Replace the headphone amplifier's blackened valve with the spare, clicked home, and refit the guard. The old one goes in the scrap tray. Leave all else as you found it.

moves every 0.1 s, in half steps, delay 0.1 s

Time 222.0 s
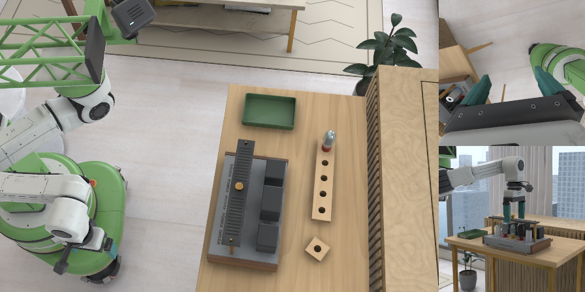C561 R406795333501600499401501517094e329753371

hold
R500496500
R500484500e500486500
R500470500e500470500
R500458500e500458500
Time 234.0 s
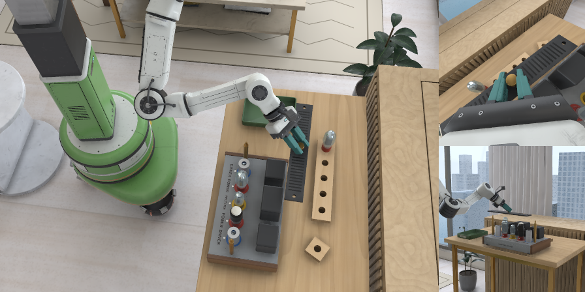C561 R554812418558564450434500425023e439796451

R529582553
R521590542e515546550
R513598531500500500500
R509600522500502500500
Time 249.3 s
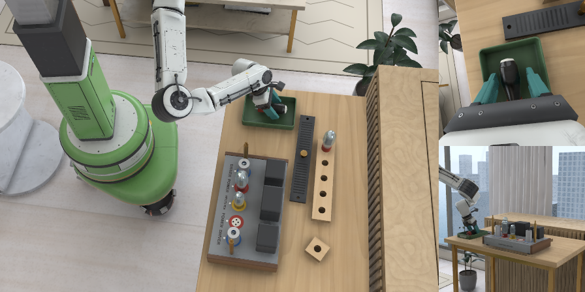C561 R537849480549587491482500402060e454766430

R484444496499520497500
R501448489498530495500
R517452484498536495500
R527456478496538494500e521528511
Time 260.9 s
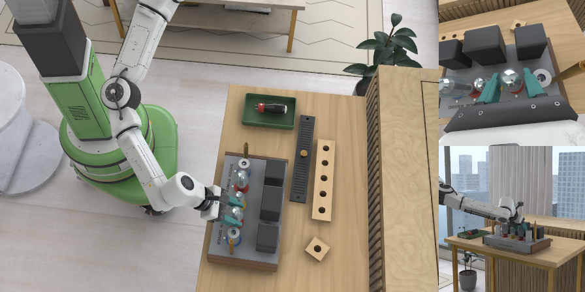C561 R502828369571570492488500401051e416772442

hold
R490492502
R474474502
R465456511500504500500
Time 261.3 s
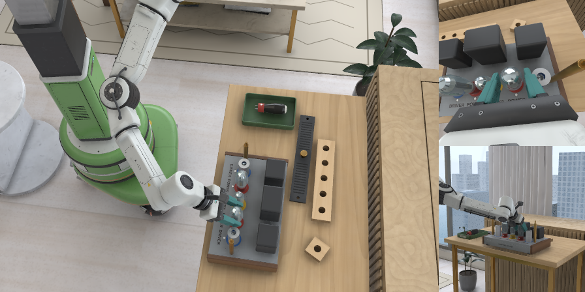C561 R500827369570571492488500401051e416771442

R466444527500510500500
R480440548499516502500
R503442569501522503500
R523450582501524503500
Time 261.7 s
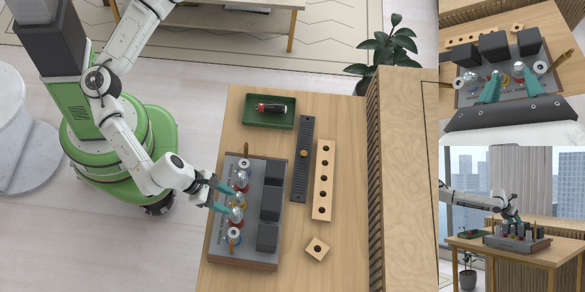C561 R495814379568572483476499403051e399762448

R534456587502524501500
R539464587502524501500
R544474585504522502500e497430485
R552484583504522502500e513478484
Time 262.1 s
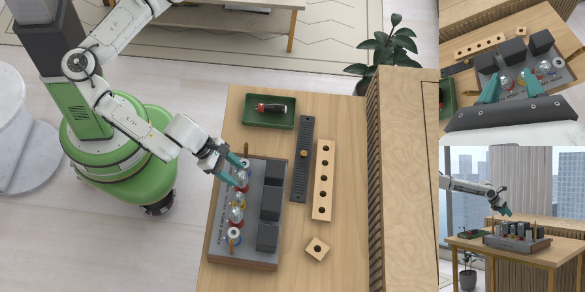C561 R502807395563572473462499408051e393749449

R560496580504524502500e525518481
R565508576502526501500
R568518569501526503500
R572528561501526503500
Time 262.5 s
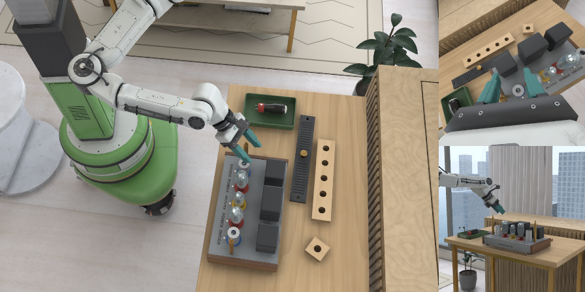C561 R515807412557574464446500416051e398750445

R575538556502526501500
R575546552502526501500e602568471
R575552547501526503500e612560474
R574554545501526503500e615566487
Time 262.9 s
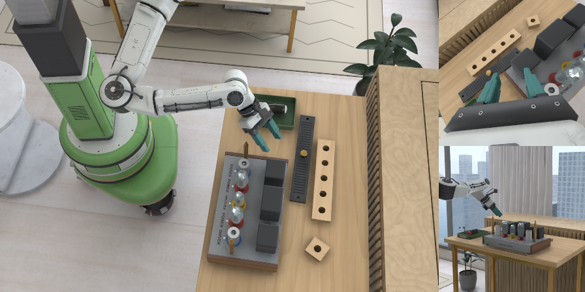C561 R531816424549575454432500427051e417766439

R575558543502526501500
R573560537502526501500
R571562536502524501500
R563556535502522501500e603530510
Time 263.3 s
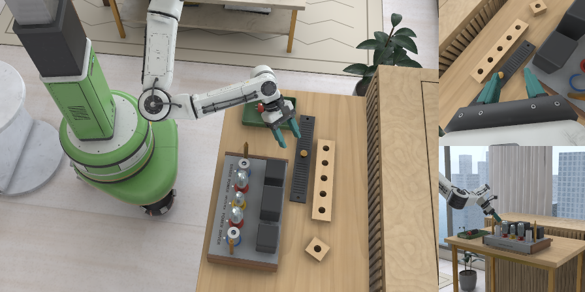C561 R549830433537576447418500443051e447783440

R549544527502516501500e585498496
R530526515500510500500e558486492
R513512505
hold
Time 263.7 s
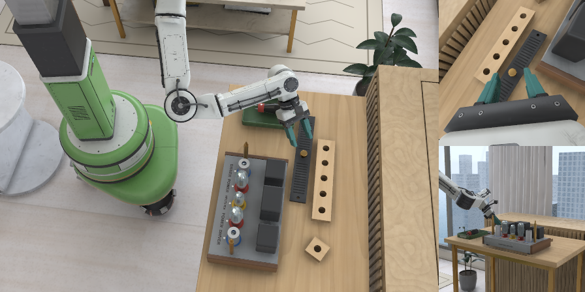C561 R556837437532576444413500451051e459783439

hold
hold
hold
R502524496500500500497e513484493
R505550491e526470484
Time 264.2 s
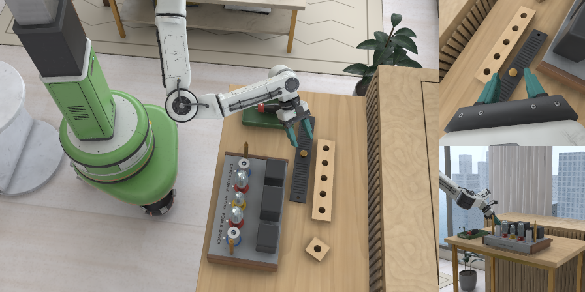C561 R556837437532576444413500451051e461782438

R510558485e530474486
R511554479502500501500e529482492
R512542477e528480494
R510530480e521488498
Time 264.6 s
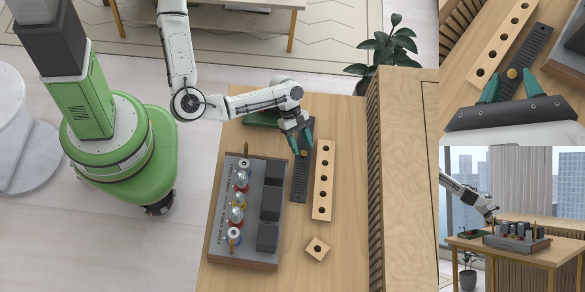C561 R558848434532576444413500451048e465778437

R505514489
R501506498
hold
hold
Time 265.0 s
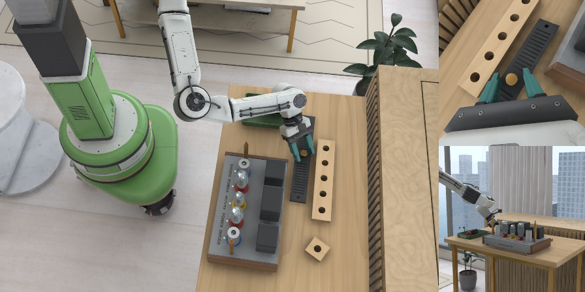C561 R559852431532577444413500451048e468776436

R500498500500500500492
hold
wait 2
R500500500500500500492
hold
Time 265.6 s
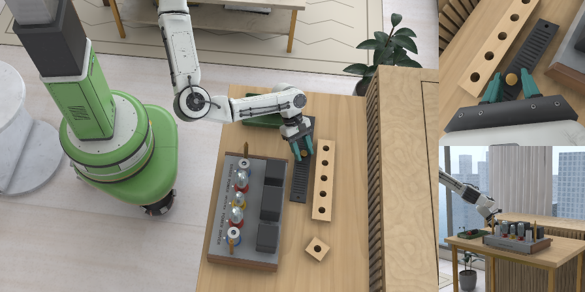C561 R559852431532577444413500451040e468776436

R500500500500500500492
hold
R500498500500500500492
hold
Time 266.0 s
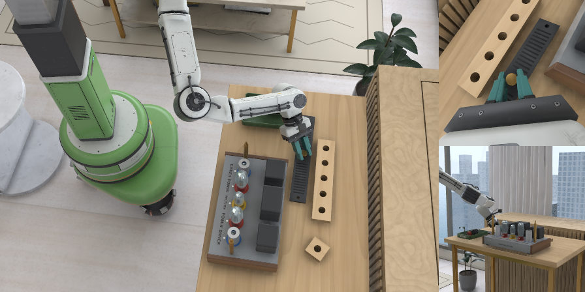C561 R559852431532577444413500451024e468776436

R500494500500500500492
R500472500
R500444500
R498416495
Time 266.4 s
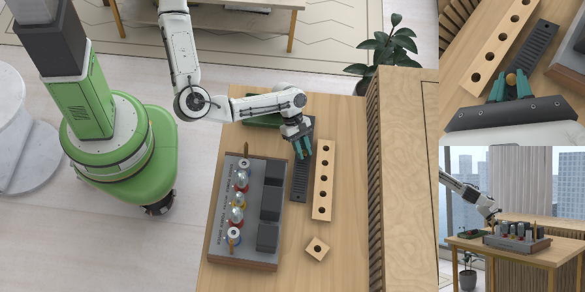C561 R559850431532577444413500451023e468775436

R495398488
R489392478
R483396467500498500500
R474404453
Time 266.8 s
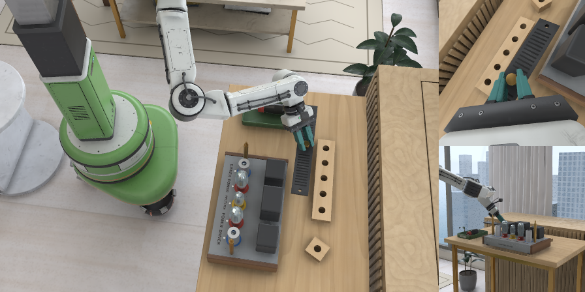C561 R558830429532577444413500451023e465765431

R466414440e450436479
R457426431
R448436426
R436446427
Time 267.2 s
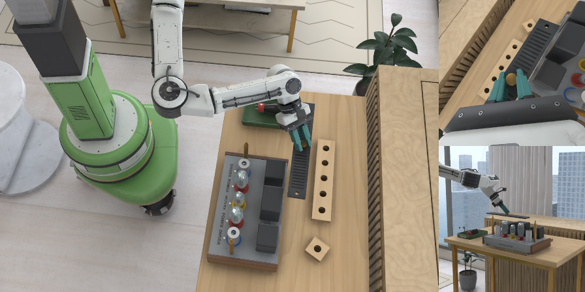C561 R550810415532577445413500450023e450750426

R427452431498498499500
R420456437
R415458443
R411460445
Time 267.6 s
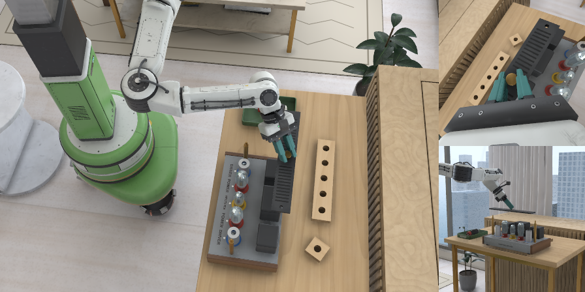C561 R536801402533576445414500449023e435744427

R409462449
R407468450500500500500
R408478451e419472535
R417510455
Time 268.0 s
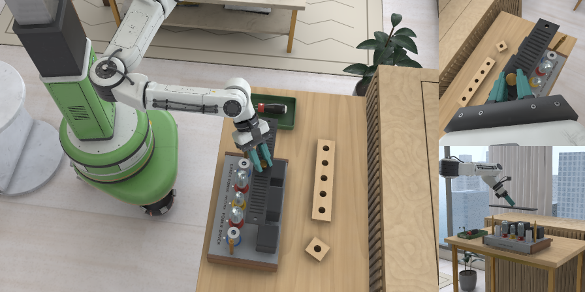C561 R517793391533576445414500449023e416738432

R431542463
R459554479500498500500
R484548492
R498528499
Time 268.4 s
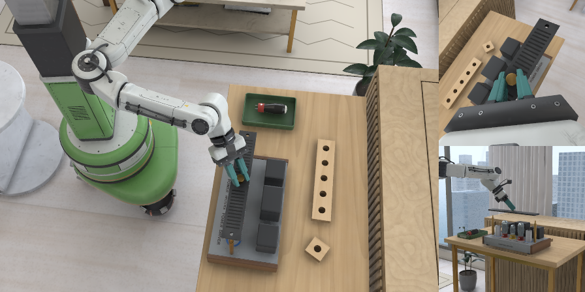C561 R503800383534577445414500448023e405740439

hold
hold
hold
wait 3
R500508500
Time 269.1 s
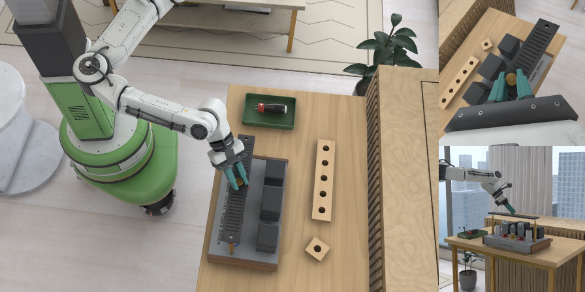C561 R502803383534577445415500448023e405743439

R499518497
R501524498
R500522500
R501520503
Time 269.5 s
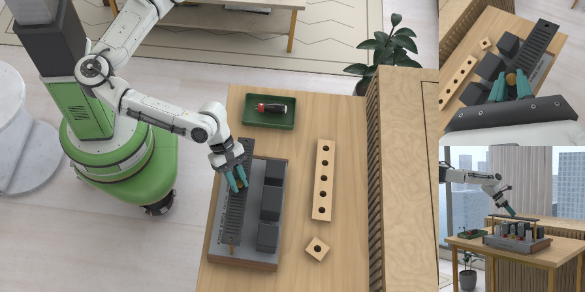C561 R503808382533577445415500448023e405745439

R500516500
R500510500
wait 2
R497504501500500500533
hold
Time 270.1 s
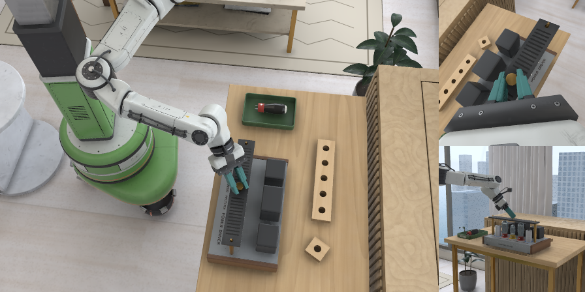C561 R503810382534576445415500448023e405747439

hold
hold
hold
hold
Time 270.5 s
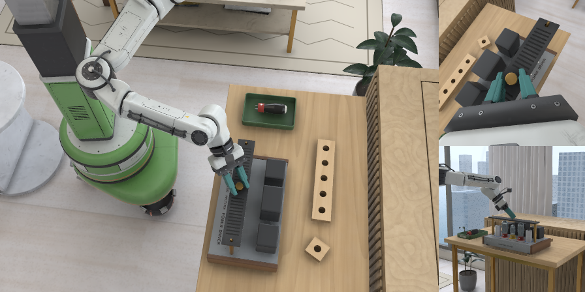C561 R502811382534576445415500448041e405748439

hold
hold
R495482509
R488454523
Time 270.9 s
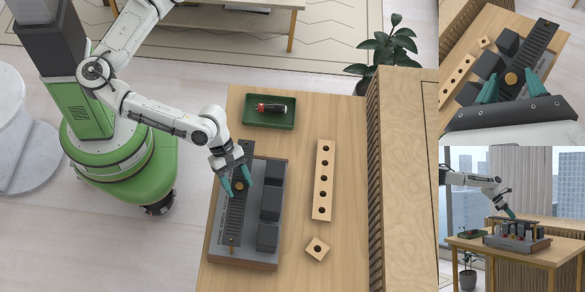C561 R502811382534576445415500448056e405748439

R479428536
R473414544
R474418543e469442520
R481438533e474450516
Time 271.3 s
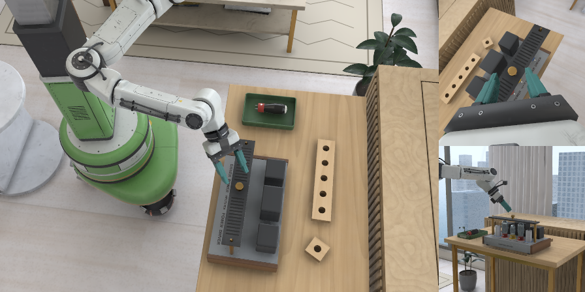C561 R498797389534576445415500448056e399740442

R487462520e485472508
hold
hold
hold
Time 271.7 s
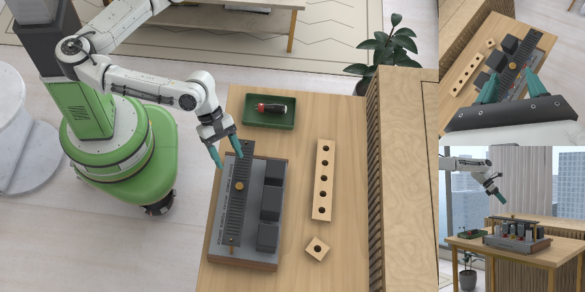C561 R495788394534576445415500448056e395733445

hold
hold
hold
hold
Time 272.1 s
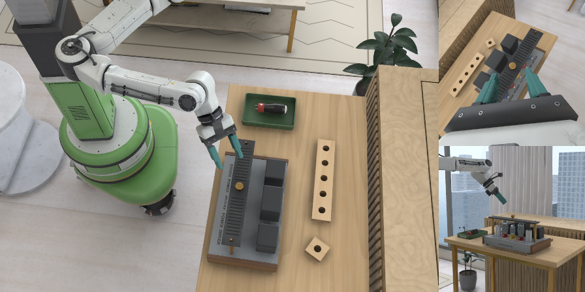C561 R495788394534576445415500448056e395733445

hold
hold
hold
hold
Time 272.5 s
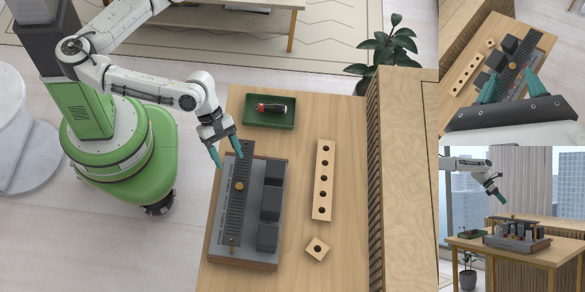C561 R495788394534576445415500448056e395733445

done
